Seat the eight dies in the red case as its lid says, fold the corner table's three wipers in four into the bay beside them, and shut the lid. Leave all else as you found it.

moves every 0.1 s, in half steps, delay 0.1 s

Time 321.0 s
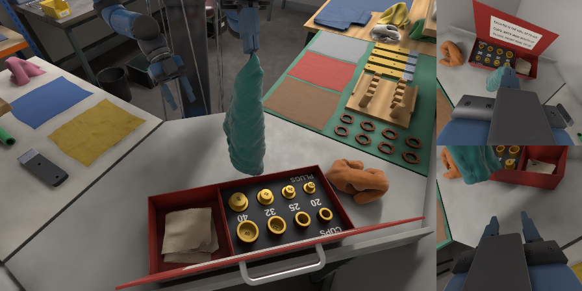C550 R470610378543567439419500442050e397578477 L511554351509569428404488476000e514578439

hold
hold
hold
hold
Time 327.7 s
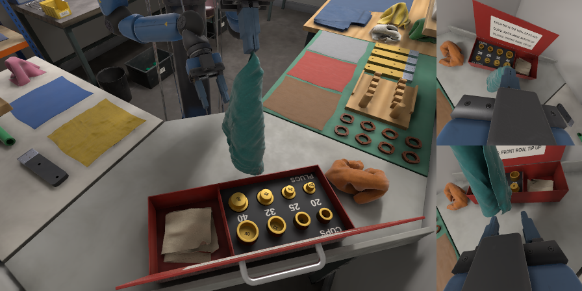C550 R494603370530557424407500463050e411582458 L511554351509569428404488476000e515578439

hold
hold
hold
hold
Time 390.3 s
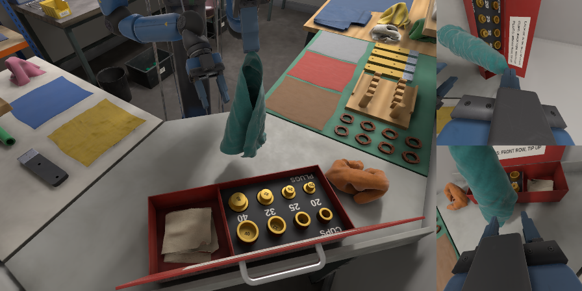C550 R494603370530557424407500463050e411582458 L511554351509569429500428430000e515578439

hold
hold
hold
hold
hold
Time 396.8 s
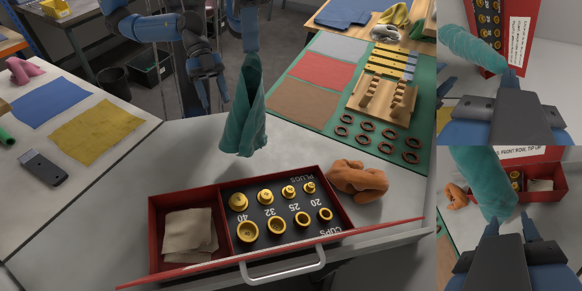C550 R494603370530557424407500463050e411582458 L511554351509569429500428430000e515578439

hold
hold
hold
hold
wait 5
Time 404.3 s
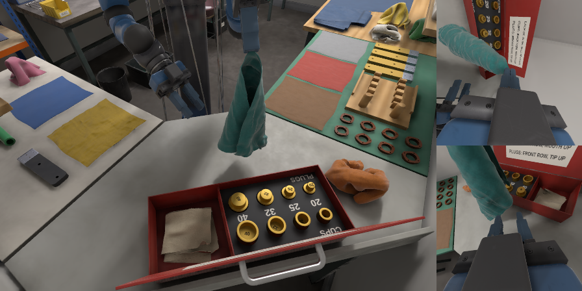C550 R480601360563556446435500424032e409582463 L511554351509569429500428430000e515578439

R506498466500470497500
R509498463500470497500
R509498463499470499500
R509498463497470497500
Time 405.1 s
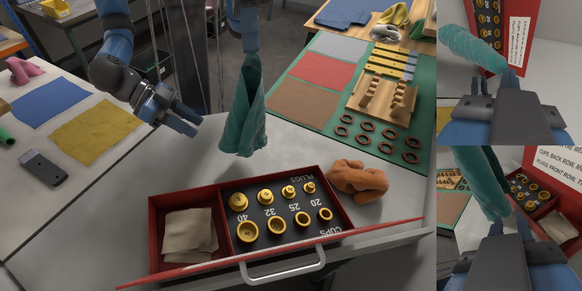C550 R483600344583552479476500403032e417579434 L511554351509569429500428430000e515578439

R516502473500476497500
R520504480500480497500
R523508486499484499500
R527510488499486499500
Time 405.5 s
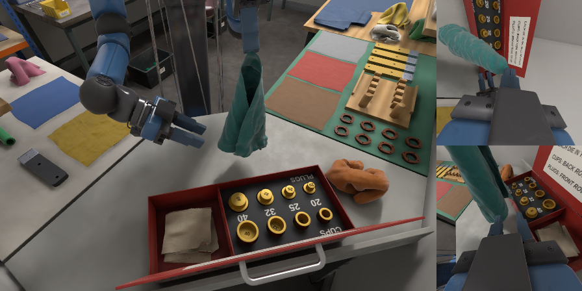C550 R486601338587550496495500400032e420573419 L511554351509570429500428430000e515578439

R533514490500486497500
R537516492500488497500
R534516495501490499500
R528512495501492499500
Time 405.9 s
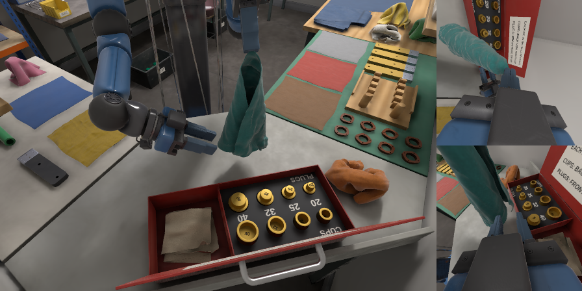C550 R494604336588548505506500400032e423568410 L511554351509569429500428430000e515578439

R516506496
hold
hold
hold
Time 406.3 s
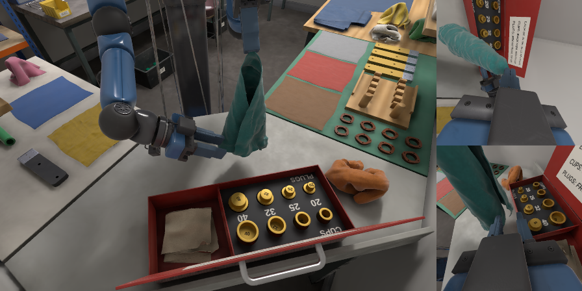C550 R498606335588547508509500400032e425565406 L511554351509570429500428430000e515578439

hold
hold
R501500501
hold
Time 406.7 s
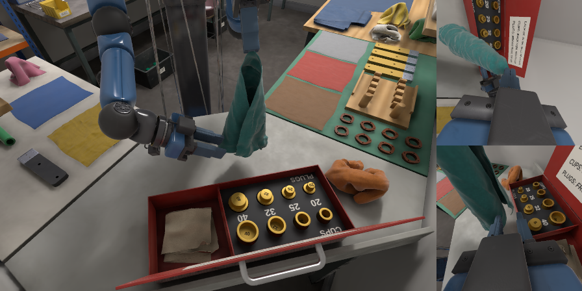C550 R497606335588547508509500400032e425565406 L511554351509569429500428430000e515578439

hold
hold
R510502499500498500500
R521506496
R530508496500498500500
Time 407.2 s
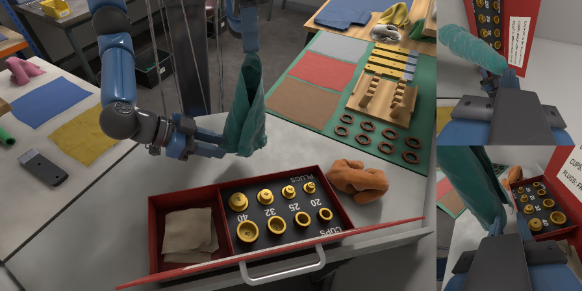C550 R498606335588547509510500400032e426565406 L511554351509569429500428430000e515578439

R531512498500498500500
R531512500
R528514503
R525512503
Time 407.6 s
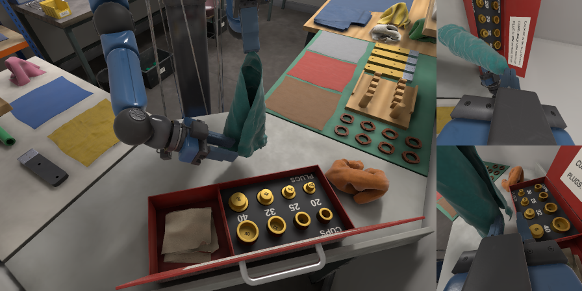C550 R505609334588547510511500401032e430561402 L511554351509570429500428430000e515578439

R523512503
R514506503
R504502501
hold
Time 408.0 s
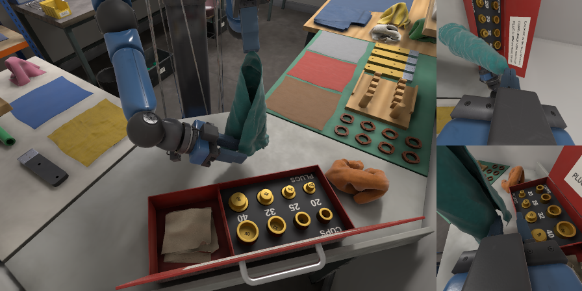C550 R510611335588547510511500401032e432559401 L511554351509569429500428430000e515578439

R499500501499500501468
hold
R500498500
hold
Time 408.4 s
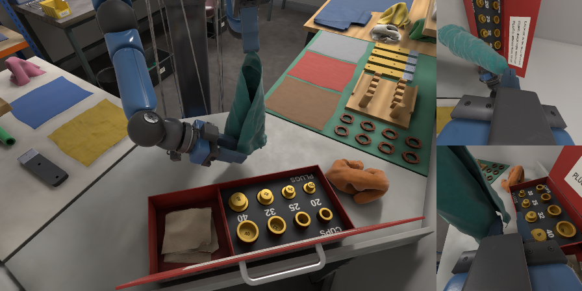C550 R510611335587548510511500401032e432560401 L511554351509569429500428430000e515578439

hold
hold
hold
hold
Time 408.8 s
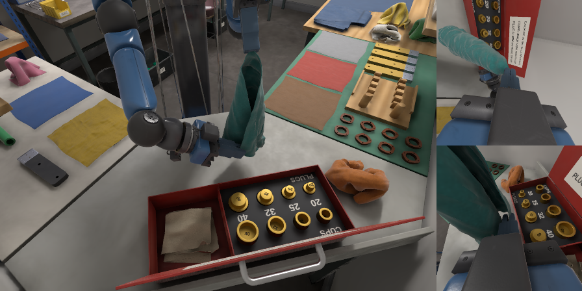C550 R510611335587548510511500401002e432560401 L511554351509570429500428430000e515578439

hold
hold
hold
hold
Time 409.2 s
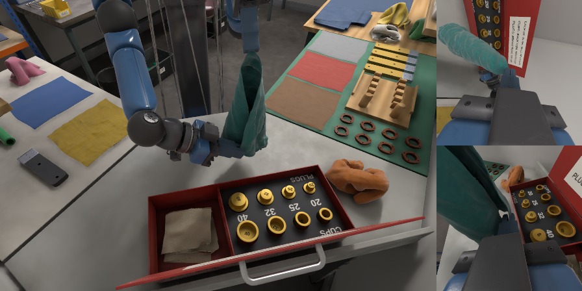C550 R510611335587548510511500401002e432560401 L511554351509569429500428430000e515578439

hold
hold
hold
hold
hold
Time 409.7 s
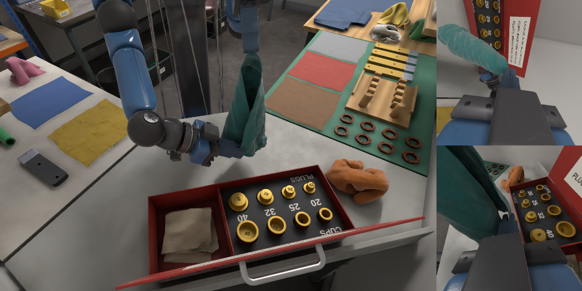C550 R510611335587548510511500401002e432560401 L511554351509569429500428430000e515578439

hold
hold
hold
hold
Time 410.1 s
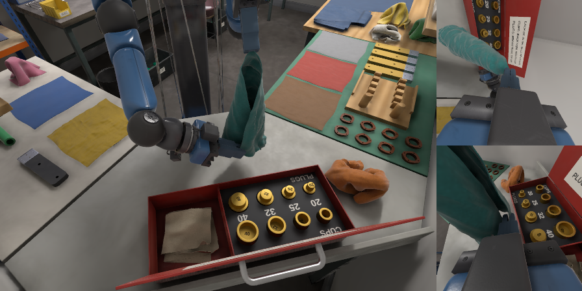C550 R510611335587548510511500401002e432560401 L511554351509569429500428430000e515578439

hold
L500500500502510490500
R497498500 L500500500503520477500
R492496500499500501500 L500502500503522475500
R489494500497500503500 L499502501505522476500
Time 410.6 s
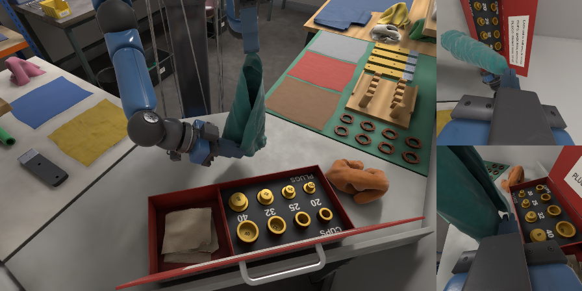C550 R510611335587548510511500401002e432560401 L511554351509570429489430430000e514578439

R486492500496502504500 L499502501505522476500
R482492501496502504500 L500504500503522475500
R482490501493502504500 L500506500505522473500
R479490501491502506500 L497506500506522475500
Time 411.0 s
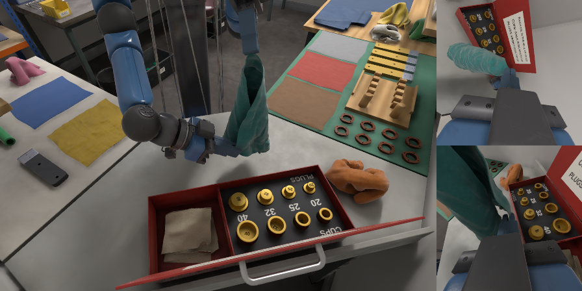C550 R506609335586550507510497401002e430563404 L511555351510570429464436432000e514578440

R476488501493502507500 L497506500505522476500
R473488501493502507500 L499506499503522475500
R473486501491502508500 L500506500503522475500
R470484501491502508500 L499508501502524476500
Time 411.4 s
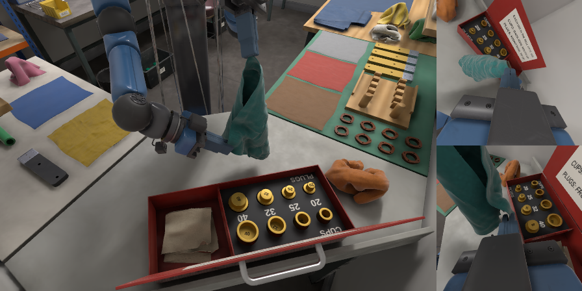C550 R501607335583555503509492401002e427566409 L511557351512570429441448438000e514578441

R469482500490502510500 L497510500502524476500
R467484501489502508500 L499510499503522475500
R467482501489504508500 L499510499503522475500
R467482501489504511500 L499508499502522476500
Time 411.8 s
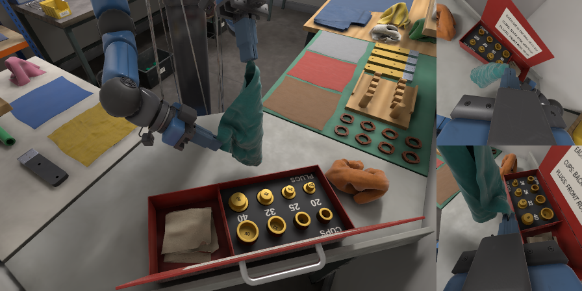C550 R494603335579561497508485401002e425570413 L511559350513569429422462450000e514579443

R467482501489502511500 L500508500502522476500
R466480500489502511500 L500512500502522476500
R465480501486504511500 L499512499502524476500
R466480502486504511500 L497510500502524476500
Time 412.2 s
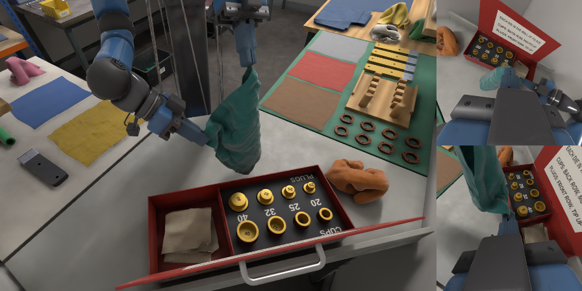C550 R487599335574567490507477403002e423572417 L511561350513567427409479464000e515580446

R466480502487504513500 L497510500502524476500
R467480501487504513500 L497512500502524476500
R467480501487504513500 L499512499502524476500
R469480502487504513500 L499512499502524476500
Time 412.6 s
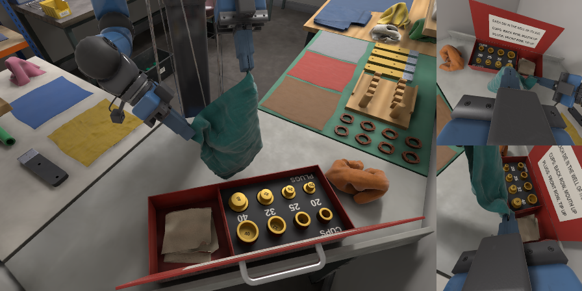C550 R479595335567572480506468406002e421574422 L510564350512566426402497482000e516581450

R470478501486504511500 L499512499500524477500
R470478501486504511500 L499512499500524477500
R472480502489502511500 L500512500502524476500
R475480503489502511500 L499512501503524477500
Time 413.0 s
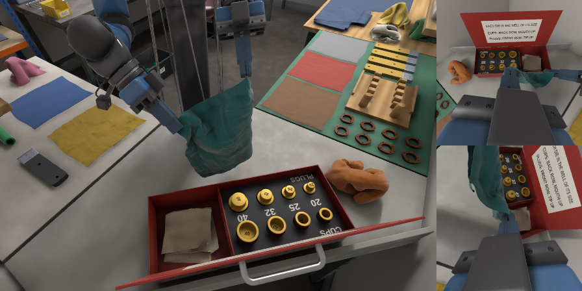C550 R472590336559575471507459409002e420576425 L510567349510564424401515500000e517581453

R475480503487504513500 L497510500502526479500
R477482503487504513500 L499510499502526479500
R479482504487504510500 L499510499502526479500
R480480503487504510500 L499510499502526479500
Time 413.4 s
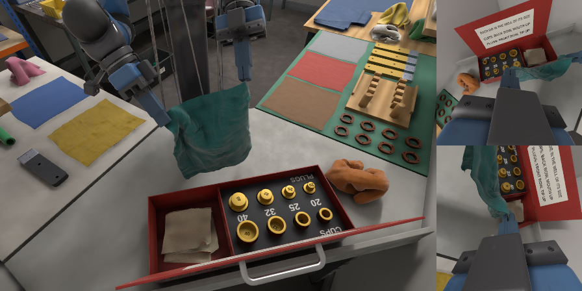C550 R466586336552577462509452413002e419577428 L509569349506564424407532519000e517581456

R480482503489504511500 L499510499503526477500
R483484503490502510500 L499510499503526477500
R486484503490502510500 L497510500503526480500
R489484503490502510500 L500508500503526480500
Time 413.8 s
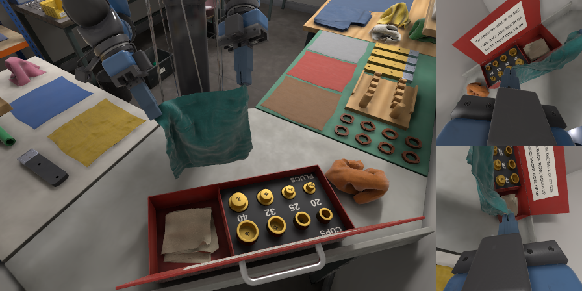C550 R462582337545577455511445417002e419578430 L509572349501565424420546538000e518582457

R490484504490502507500 L500506500504526479500
R491486503490502507500 L497506500504526479500
R491488503491502508500 L499508499504526479500
R493488501493502507500 L500508500504526479500
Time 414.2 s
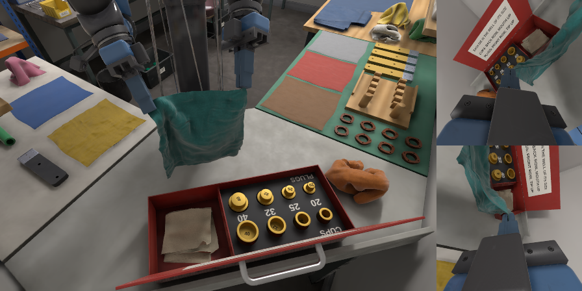C550 R460579338539576448513440421002e419578432 L509574349497567426437556554000e518581456

R496490501494502506500 L500506500504526479500
R497492503494502506500 L499504499504526479500
R497494503494502503500 L500502500504524479500
R499494501496502501500 L500502500506524480500
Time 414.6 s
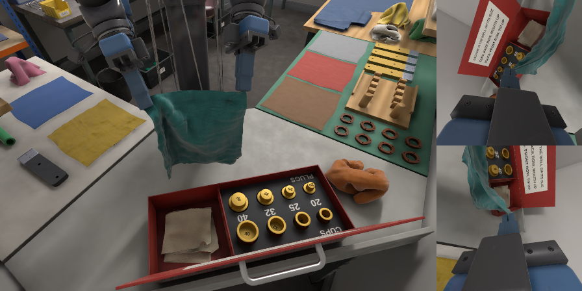C550 R459577338534576444515437424002e419578433 L509575348494571430459563567000e518581454

L499502501506526480500
R500496500499500501500 L500500500504524482500
R500498500 L500500500503514489500
hold
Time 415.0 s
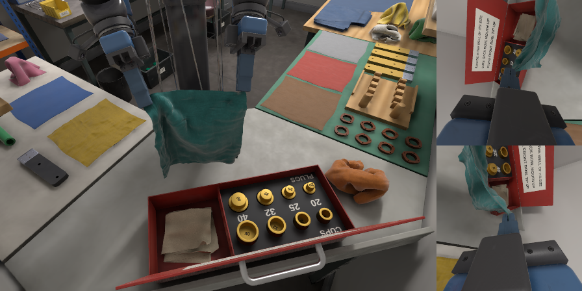C550 R458576338533575442515436425002e419579434 L509576349492574434482565574000e518581451

hold
L499498501500500500500
hold
L500500500
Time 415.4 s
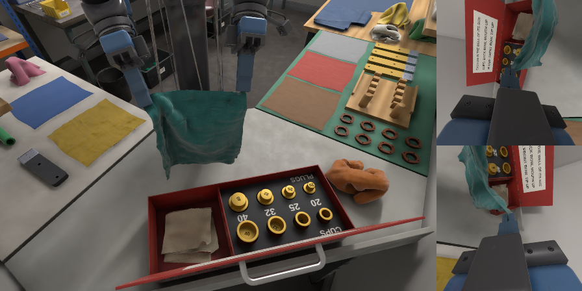C550 R458576338533575442515436425002e419579434 L508576349492575434485564575000e518581450

hold
hold
hold
hold
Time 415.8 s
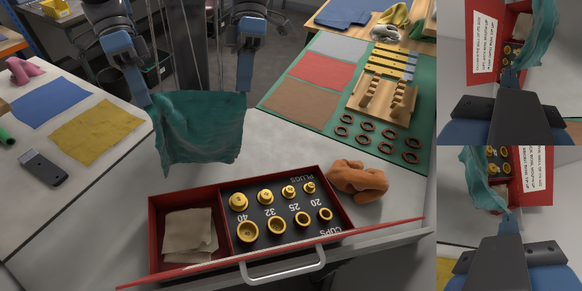C550 R458576338533575442515436425002e419579434 L508576348492575434485564575000e518581450

hold
hold
hold
hold
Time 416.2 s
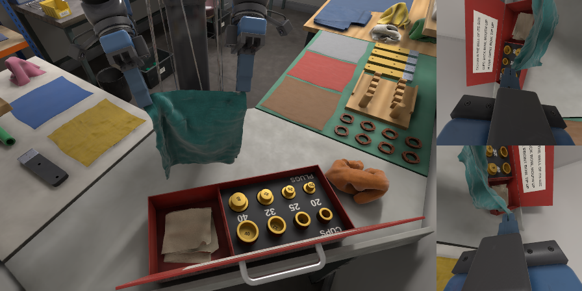C550 R458576338533575442515436425002e419579434 L508576348492575434485564575000e518581450

hold
hold
hold
hold
